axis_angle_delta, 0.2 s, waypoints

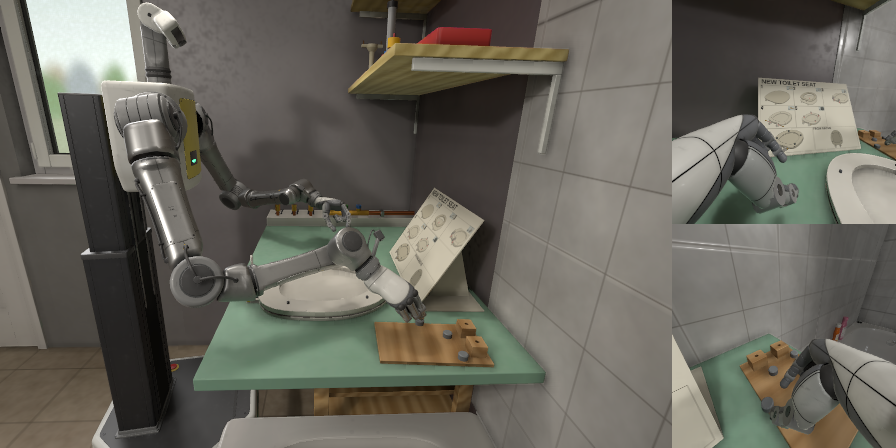R 675 -435 835, 53 21 -82, 37 -93 0, 17, tips 15 28 134, 17 73 136, 7 47 80, -10 44 71. L 601 59 901, 13 -69 -71, -96 10 -27, 21, tips 14 -26 134, 16 -77 135, 7 -47 80, -11 -43 71. Base. Camera 329 -1107 1281, 20 93 -30, 98 -21 2

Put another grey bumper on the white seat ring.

right position: 1.6 0.8 -2.0; gripper: 1.7; thumb: 0.0 0.0 0.0; index: 0.0 0.0 0.0; middle: 0.0 0.0 0.0; ring: 0.0 0.0 0.0
left position: 0.0 0.0 0.0; rotation: 0.18 -0.98 0.05 0.1; thumb: 0.0 0.1 0.0; index: 0.0 0.0 0.0; middle: 0.0 0.0 0.0; ring: 0.0 0.0 -0.1
base: 0.0 0.0 0.0
